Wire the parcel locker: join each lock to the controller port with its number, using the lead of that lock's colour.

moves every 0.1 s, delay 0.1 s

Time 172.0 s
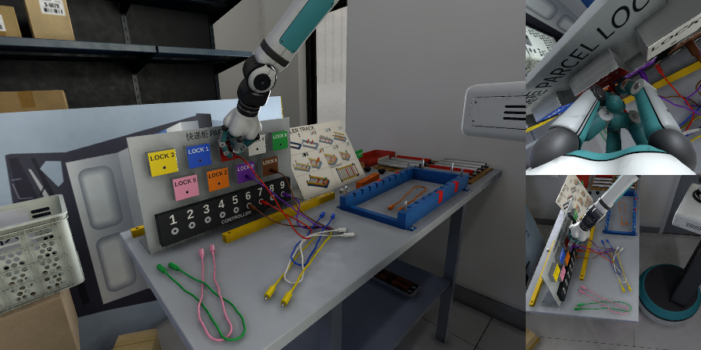C515 R473538444464581546550559436024t500516623i511504644m485480576r512485598l488503645e569425380

hold
R500498501
R500497501
hold
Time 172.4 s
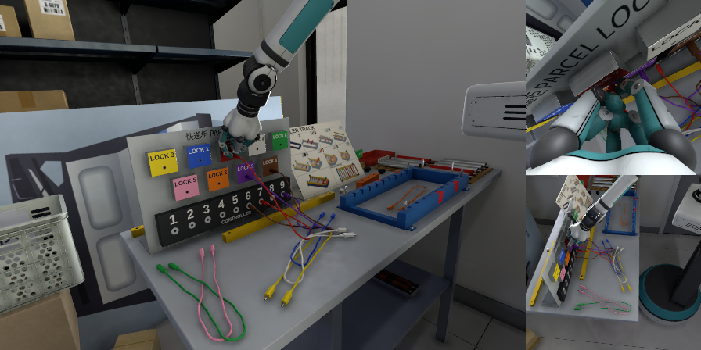C515 R473537444464581546550559436024t500516622i511504644m485480576r512485598l488503645e569425380

hold
R500497502
R500496502
R500496502
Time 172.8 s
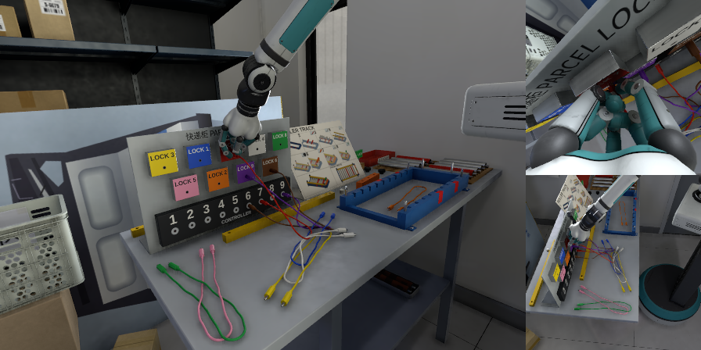C515 R473537444464581546550559436024t500516622i511504644m485480576r512485598l488503645e569425380

hold
R500500502
R500502502
R500502502
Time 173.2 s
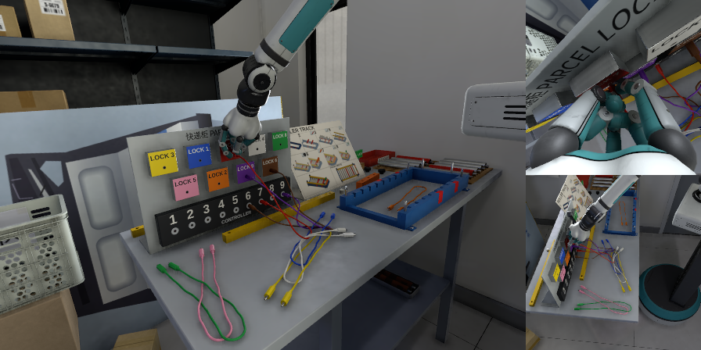C515 R473537444464581546550559436024t500516622i511504644m485480576r512485598l488503645e569425380

R500500502
R500498502
R500497502
R500497501
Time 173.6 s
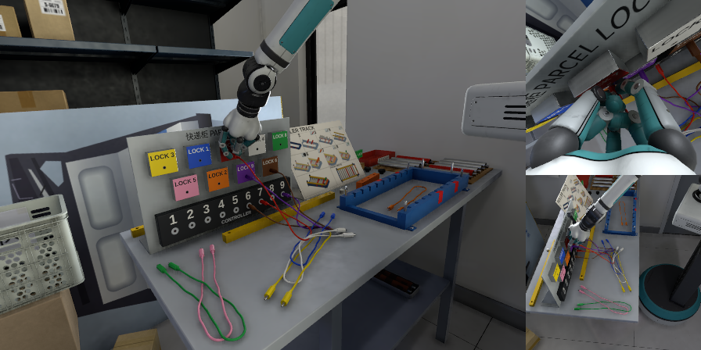C515 R473538444464581546550559436024t500516622i511504644m485480576r512485598l488504645e569425380

R500497501
hold
hold
Ri508497500l492497500
Rt500512479
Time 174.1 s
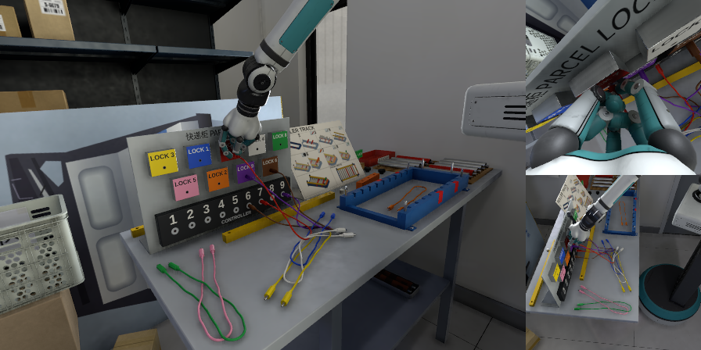C515 R473537444464581546550559436024t500516623i511504644m485480576r512485598l488503645e569425380

Ri508497500l492497500
Rt500511483i507496501l495497501
Ri501496502l501496501
Ri498496502l504496501
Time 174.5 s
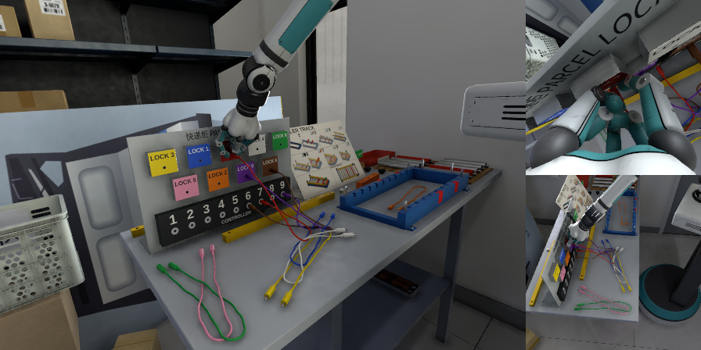C515 R472537445464581546550559436024t500516622i519501644m485480576r512485598l480500645e569425380

Rt500511481i496497502l504497501
Rl504498501
Rt500512479i496497501l504496501
Ri496496501l505495501
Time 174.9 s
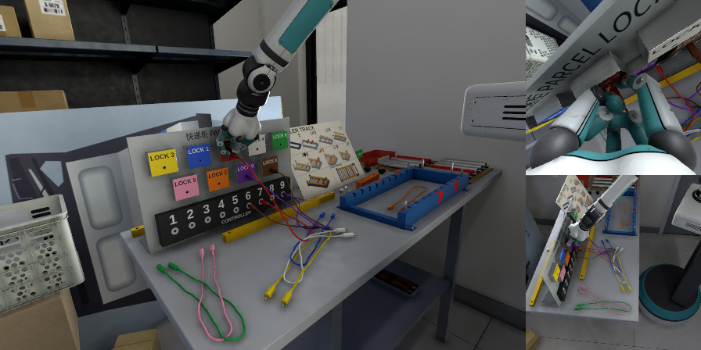C515 R472537444463581546550559436024t500516622i517497646m485480576r512485598l483497646e569425380

Rt500511482i496494500l504494501
Rt500511483i497494500l502494501
Ri499494499l500494500
R502499500i502495500l497494500
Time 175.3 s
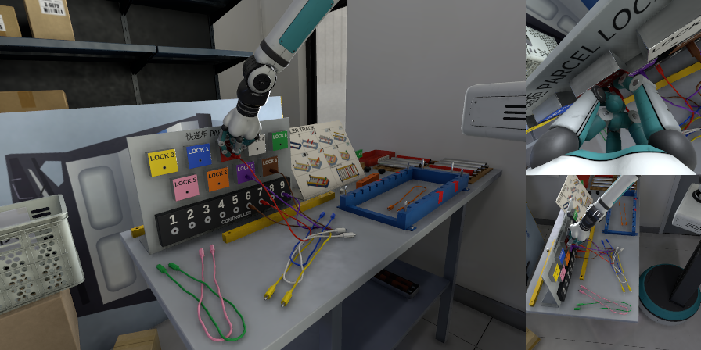C515 R473537444464581546550559436024t500516622i513495647m485480576r512485598l487495647e569425380

R505501496
R507502491501500501500
R509503488502500501500t500512480i503505501l498504500
R510503487502500501500t500511483i501505501l500505500
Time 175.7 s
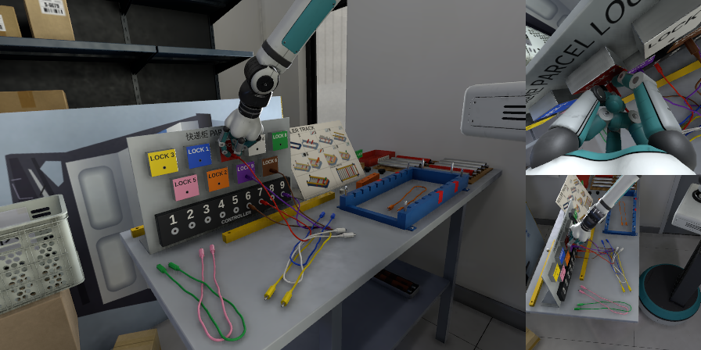C515 R474538443463581546550559437024t500516622i514491646m485480576r512485598l485490647e570424379

R509502488i501504500
hold
Rt500511482
R502500500t500512481
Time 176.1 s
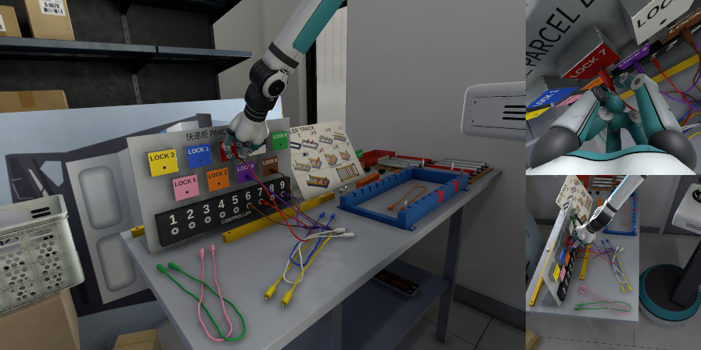C515 R477539439462579548549561438024t500516623i516495647m485480576r512485598l484495647e570422378

Rt500512479
Rt500512480
Rt500511483
R503499497
R504500494501500501500
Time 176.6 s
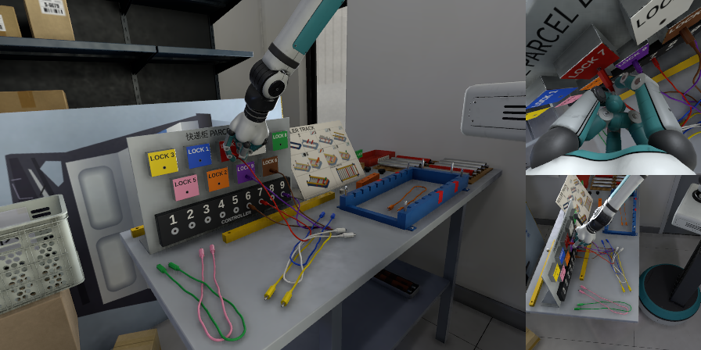C515 R477540439462579548549561438024t500516622i516495647m485480576r512485598l485495647e570422378

Rt500511482
R502498498t500512481
R502498499t500512479
R502499499
